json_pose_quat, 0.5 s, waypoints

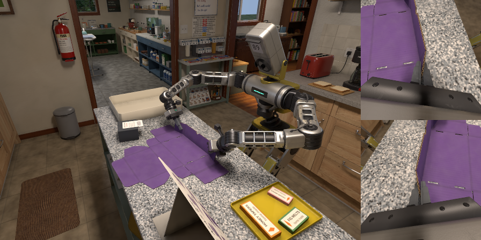R 516 -172 879, -16 65 -75, 89 42 18, 2. L 490 106 878, -4 -67 -74, -95 25 -18, 2. Base. Camera 1037 826 1529, -41 -78 -47, -89 46 -1
{"right": {"position": [0.516, -0.172, 0.879], "rotation": [0.249, -0.472, -0.806, -0.255], "gripper": 0.002}, "left": {"position": [0.490, 0.106, 0.878], "rotation": [0.227, 0.544, -0.757, 0.281], "gripper": 0.002}, "base": [0.000, 0.000, 0.000]}

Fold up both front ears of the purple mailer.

{"right": {"position": [0.491, -0.161, 0.868], "rotation": [0.319, -0.691, -0.614, -0.210], "gripper": 0.000}, "left": {"position": [0.476, 0.125, 0.868], "rotation": [0.305, 0.724, -0.576, 0.227], "gripper": 0.000}}
